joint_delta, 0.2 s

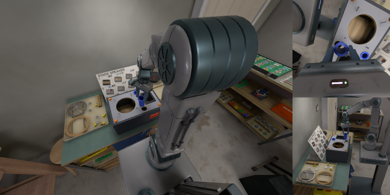R joints 10 -2 0 129 11 61 47, 362 -19 1127, -8 19 -98, 89 45 1, 48. Torso joints 592. Base. Camera -8 117 1598, 58 -27 -77, -42 -91 0

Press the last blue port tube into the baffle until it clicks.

R506500492530493478472490 B500500500
